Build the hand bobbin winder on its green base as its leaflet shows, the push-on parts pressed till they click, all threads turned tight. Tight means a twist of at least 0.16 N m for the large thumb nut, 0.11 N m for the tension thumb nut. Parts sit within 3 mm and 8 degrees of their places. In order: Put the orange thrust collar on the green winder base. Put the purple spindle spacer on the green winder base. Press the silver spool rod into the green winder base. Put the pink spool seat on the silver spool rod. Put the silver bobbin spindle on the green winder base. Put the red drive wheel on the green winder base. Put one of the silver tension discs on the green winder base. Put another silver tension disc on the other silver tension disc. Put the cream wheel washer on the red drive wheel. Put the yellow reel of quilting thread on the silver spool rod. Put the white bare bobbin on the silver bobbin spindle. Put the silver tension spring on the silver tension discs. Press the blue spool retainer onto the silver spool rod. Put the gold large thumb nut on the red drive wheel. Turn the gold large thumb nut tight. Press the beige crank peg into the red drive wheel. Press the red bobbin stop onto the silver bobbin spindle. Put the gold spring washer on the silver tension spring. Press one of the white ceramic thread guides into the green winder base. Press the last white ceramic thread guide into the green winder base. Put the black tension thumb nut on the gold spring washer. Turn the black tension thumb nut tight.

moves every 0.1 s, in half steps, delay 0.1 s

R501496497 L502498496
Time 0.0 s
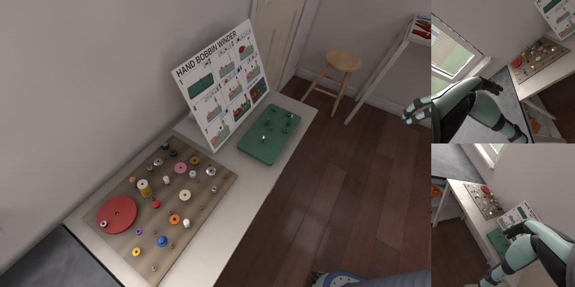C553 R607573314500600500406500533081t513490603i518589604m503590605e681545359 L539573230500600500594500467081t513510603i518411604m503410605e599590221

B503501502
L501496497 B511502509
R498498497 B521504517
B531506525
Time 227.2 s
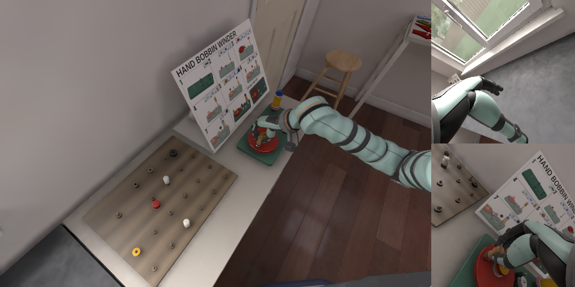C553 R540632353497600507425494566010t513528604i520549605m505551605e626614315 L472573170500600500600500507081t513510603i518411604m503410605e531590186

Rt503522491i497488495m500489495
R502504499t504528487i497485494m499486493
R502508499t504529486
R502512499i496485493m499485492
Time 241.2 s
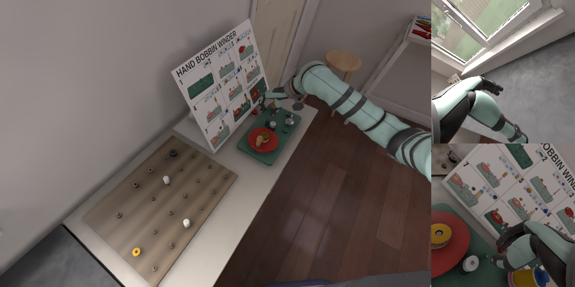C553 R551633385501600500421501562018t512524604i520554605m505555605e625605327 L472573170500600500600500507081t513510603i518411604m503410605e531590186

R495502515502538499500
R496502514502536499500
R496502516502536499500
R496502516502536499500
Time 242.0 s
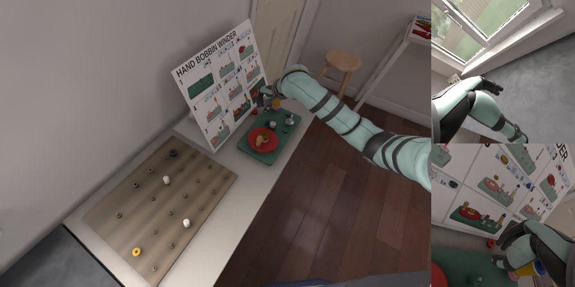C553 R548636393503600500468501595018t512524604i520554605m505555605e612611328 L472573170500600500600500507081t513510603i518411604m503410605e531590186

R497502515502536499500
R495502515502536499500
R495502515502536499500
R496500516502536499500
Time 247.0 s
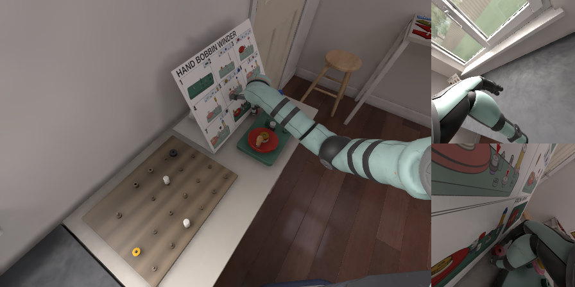C553 R545650403504600498538500592010t513523605i513556605m505536562e586615328 L472573170500600500600500507081t513510603i518411604m503410605e531590186

hold
Rm500500497
Rt500506498m500500497
hold
Rm500500497
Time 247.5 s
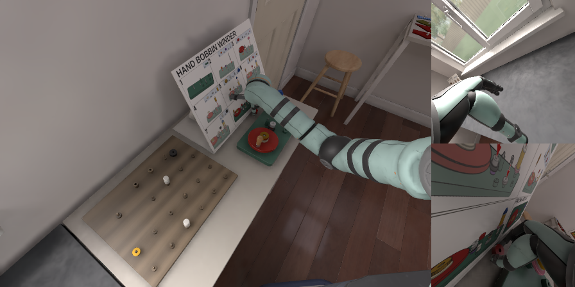C553 R545650403504600498538500592008t513525604i513555605m505537558e586615328 L472573170500600500600500507081t513510603i518411604m503410605e531590186

R501494497
R501488497
R503480498m500500498
R503468498
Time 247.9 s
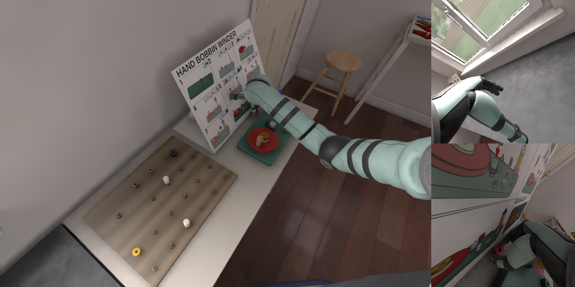C553 R544649403504600498538500592008t513525604i513555605m506537556e586615328 L472573170500600500600500507081t513510603i518411604m503410605e531590186

R505460497
R505460497m500501499e499494505
R502466496
R503478498
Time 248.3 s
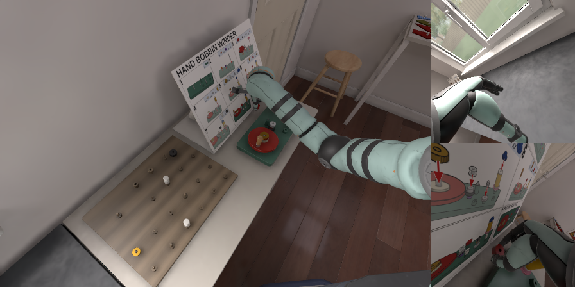C553 R545642403504600498538500592008t513525604i513555605m506537554e585615328 L472573170500600500600500507081t513510603i518411604m503410605e531590186

hold
hold
hold
R491486484500496504500
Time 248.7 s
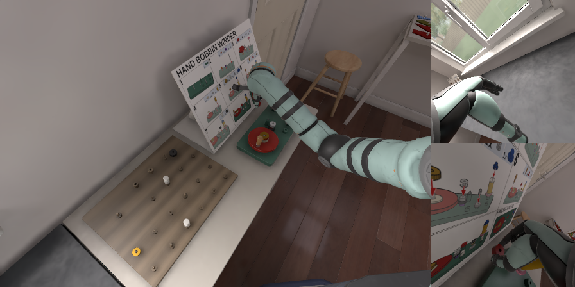C553 R545640403504600498538500592009t513525604i513555605m506538553e585615329 L472573170500600500600500507081t513510603i518411604m503410605e531590186

R478478466499492510500
R465480444498488517500
R452486426497484523500
R445490417496480525500e496532454
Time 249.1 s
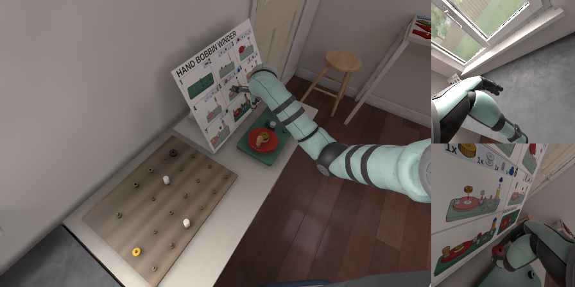C553 R539637393494600498531504595009t513525604i513555605m506538553e584618324 L472573170500600500600500507081t513510603i518411604m503410605e531590186

R441494414494480526500e502528455
R441496414494480526500
R441496414495480528500
R441496414495480528500
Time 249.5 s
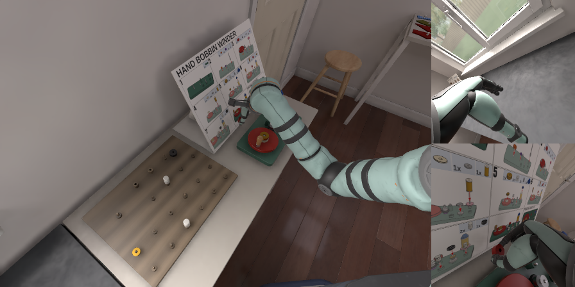C553 R526636374476597492515512598009t513525604i513555605m506538553e584625314 L472573170500600500600500507081t513510603i518411604m503410605e531590186

R440496417495478528500
R438496418495478528500
R435496420495480528500e505512469
R431496422495480528500
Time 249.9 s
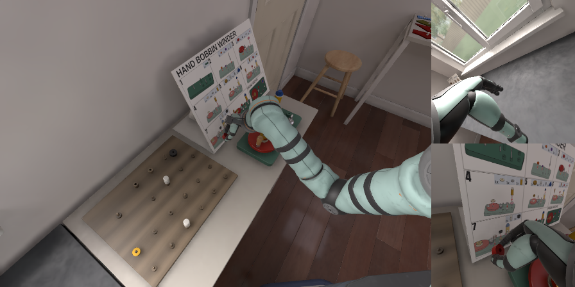C553 R512635355458590484496516599009t513525604i513555605m506538553e585629303 L472573170500600500600500507081t513510603i518411604m503410605e531590186

R429496426495478528500e510504490
R427494427495478528500e514498504
R427496429494478529500e502500496
R423498431494478529500e489502488
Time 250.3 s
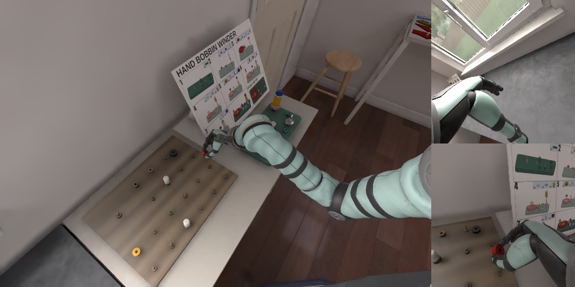C553 R495635339444579474477516596009t513525604i513555605m506538553e586630301 L472573170500600500600500507081t513510603i518411604m503410605e531590186

R421498432495480528500e481504488
R419498436496480530500
R416496440496478530500
R415496441497480527500
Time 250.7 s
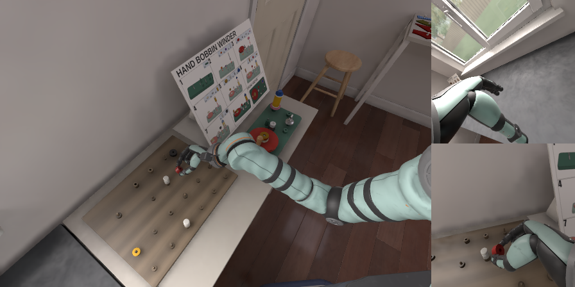C553 R477634324434565461459513590009t513525604i513555605m506538553e583631298 L472573170500600500600500507081t513510603i518411604m503410605e531590186

R416498443497480527500
R416498443495480528500
R418502443495480528500
R426518448498482524500
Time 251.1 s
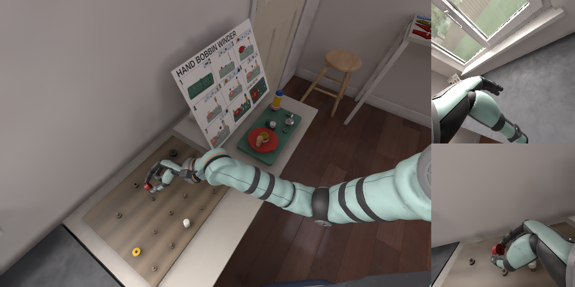C553 R458634310430549448444507582009t513525604i513555605m506538553e574630297 L472573170500600500600500507081t513510603i518411604m503410605e531590186

R439534459499486522500
R464540474499492514500
R487538489499496505500
R497522495
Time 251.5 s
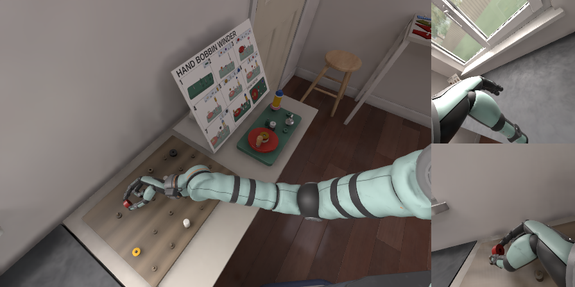C553 R447641302429539441436500577009t513525604i513555605m506538553e566627299 L472574170500600500600500507081t513510603i518411604m503410605e531590186

hold
Rt502506499m500500499
hold
R502498499
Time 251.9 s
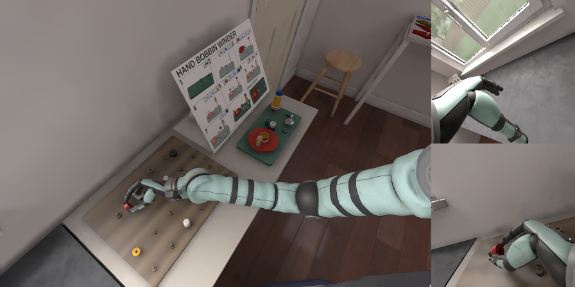C553 R446643302430539441436501577009t513525604i513555605m506538553e566627300 L472573170500600500600500507081t513510603i518411604m503410605e531590186

R503508501
R504516500501500502500
R504516500
R502510499
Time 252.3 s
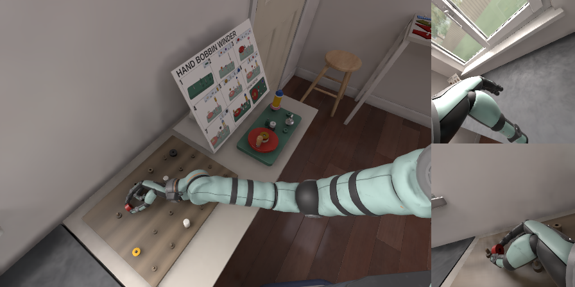C553 R447646302429539441436500577009t514525604i513555605m506538552e566627301 L472573170500600500600500507081t513510603i518411604m503410605e531590186

R502504499
Rt499506499
hold
hold
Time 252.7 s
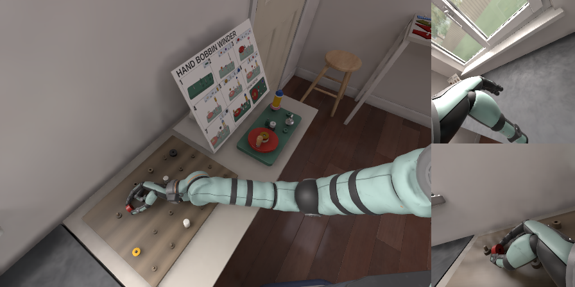C553 R447648302429539441436500577009t514525604i513555605m506538552e566627301 L472573170500600500600500507081t513510603i518411604m503410605e531590186

Rt500503499i500497499
Rt501500500i500501500
Rt501499500
Rt500498500i500502500
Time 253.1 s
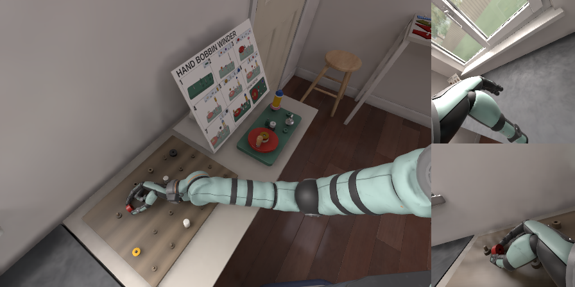C553 R447648302429539441436500577010t514524604i513556605m506538552e566627301 L472573170500600500600500507081t513510603i518411604m503410605e531590186

Rt500498500i500502500
Rt500498500
Rt500497500m500499503
Rt499497500m500499506
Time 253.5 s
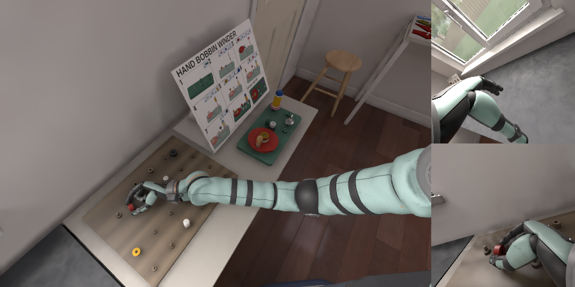C553 R447648302429539441436500577013t514522604i513558605m506538553e566627301 L472573170500600500600500507081t513510603i518411604m503410605e531590186

R502494496502500496500i500501501m500498506
R501494497507500492500t499498500m500500505
R500494496513500486500m500501504
R500492496517500478500
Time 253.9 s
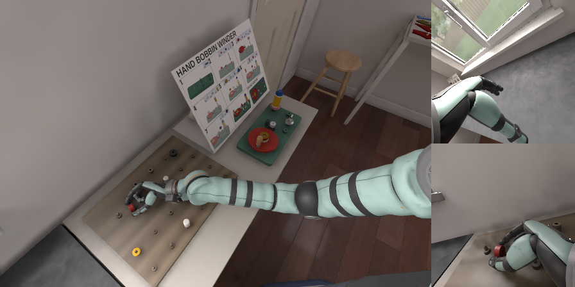C553 R447648302431544442436500577016t513519604i513560606m506536560e565627300 L472573170500600500600500507081t513510603i518411604m503410605e531590186

R501492497522500474500m500500502
R499492498523500473500
R499492498522500474500
R499492498522500474500
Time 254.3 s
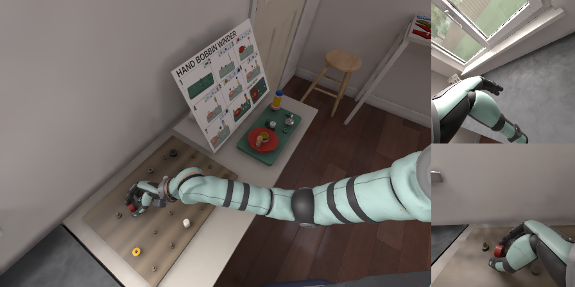C553 R446648302442565451436500577017t513519604i513560606m506536562e561627295 L472573170500600500600500507081t513510603i518411604m503410605e531590186

R500494496522500471500
R499492494522500471500
R499492494523500473500
R498492497523500473500
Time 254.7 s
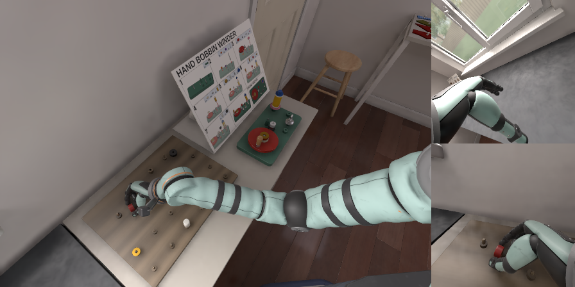C553 R446647302457583464436500577017t513519604i513560606m506536562e555625292 L472573170500600500600500507081t513510603i518411604m503410605e531590186

R498492497522500471500
R498494497522500471500
R500494496523500473500
R500494496523500473500
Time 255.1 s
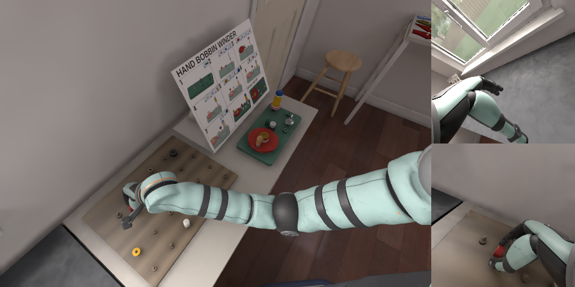C553 R446647302477595480436500576017t513519604i513560606m506536562e546621289 L472573170500600500600500507081t513510603i518411604m503410605e531590186

R498494497522500471500
R497494495521500472500
R499494494522500474500
R500496496522500474500
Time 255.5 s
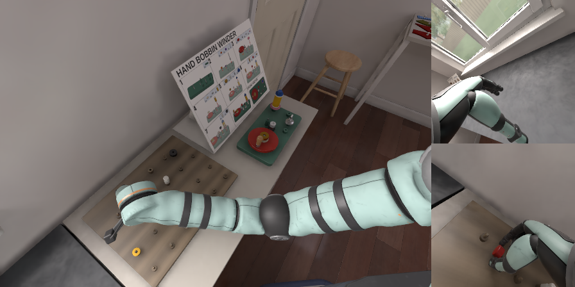C553 R446647302497600498435500576017t513519604i513560606m506536562e538615285 L472573170500600500600500507081t513510603i518411604m503410605e531590186

R498496497519500477500
R499494498513500483500
R502494499508500491500
R503496498
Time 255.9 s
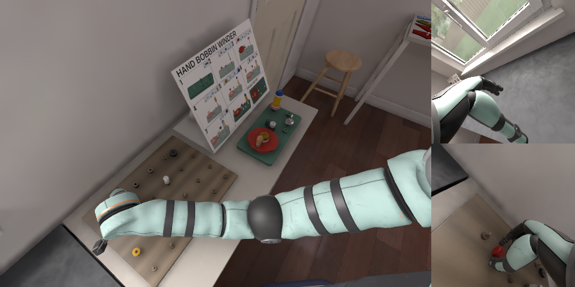C553 R446647302512599510436500576017t513519604i513560606m506536562e531609282 L472573170500600500600500507081t513510603i518411604m503410605e531590186

hold
hold
hold
Rt500505500i500494500
hold
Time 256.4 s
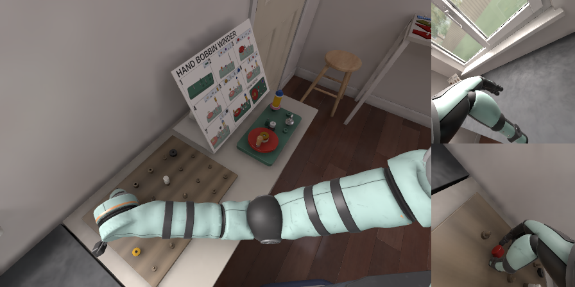C553 R446647302513599511435500576016t513519604i513559606m506536562e531609282 L472573170500600500600500507081t513510603i518411604m503410605e531590186

Rt500505500i500494500
Rt500504500i500495500
Rt500502499i500495498
Rt500506498i501491497m500500498
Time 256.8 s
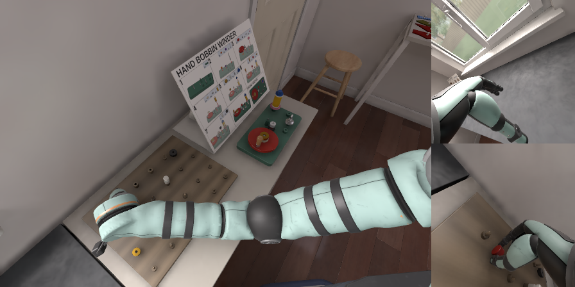C553 R446647302513599511436500576010t513523605i513554606m506536562e531609282 L472573170500600500600500507081t513510603i518411604m503410605e531590186

Rt500508498m500500497
Rt501510498
R502494499497500502500t501509498m500500497
R504492500493500508500
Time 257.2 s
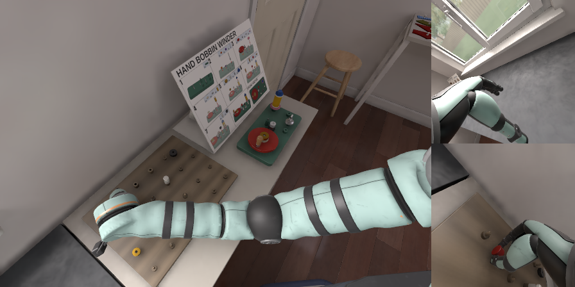C553 R446647302513599511436500576009t513523604i513553605m506536559e531609282 L472573170500600500600500507081t513510603i518411604m503410605e531590186

R505492501488500516500i501492498m500500497
R505492501483500522500
R505494501478500526500e533524520
R506496503479500528500m500500497
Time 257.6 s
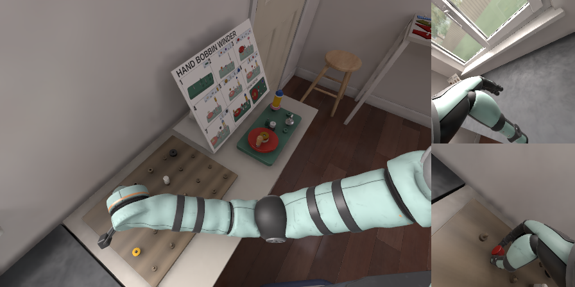C553 R446646302500600499435500576009t513523604i513553605m506537556e535613284 L472573170500600500600500507081t513510603i518411604m503410605e531590186

R506496503478500529500
R506498503478500529500
R505498501478500529500
R505498501477502527500m500501499
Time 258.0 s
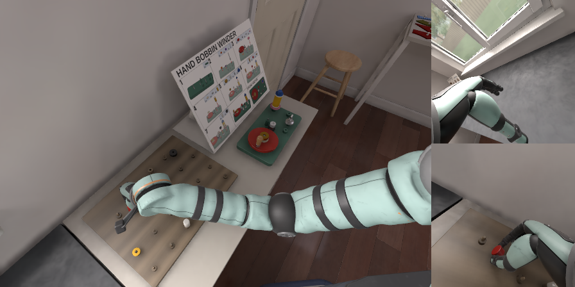C553 R446646302478596482436500576009t513523604i513553605m506537554e544619288 L472573170500600500600500507081t513510603i518411604m503410605e531590186

R505500501477500527500
R505500501478500529500
R505500501478500529500
R505500501478500529500
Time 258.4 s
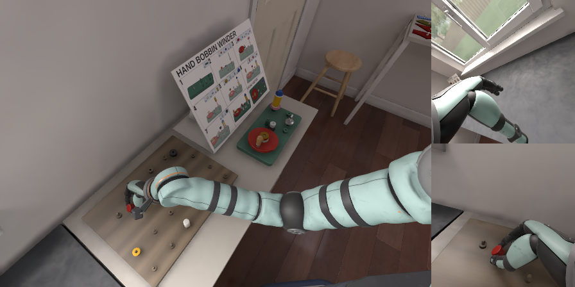C553 R446646302459584466436500577009t513523604i513553605m506538553e552623291 L472573170500600500600500507081t513510603i518411604m503410605e531590186

R505500501478500529500
R505500501478500529500
R504500500479500528500
R504502500482500524500
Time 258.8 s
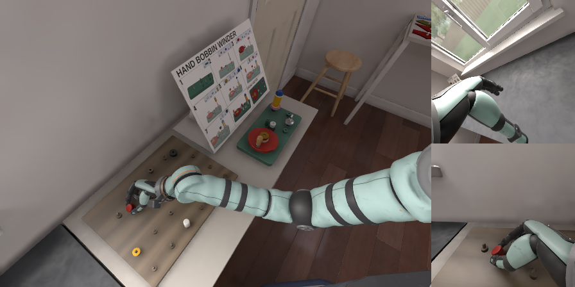C553 R446646302443567452436500577009t513523604i513553605m506538553e559626293 L472573170500600500600500507081t513510603i518411604m503410605e531590186

R504504500484500521500
R503504498488500516500
R503504498491500512500
R503504501490500510500
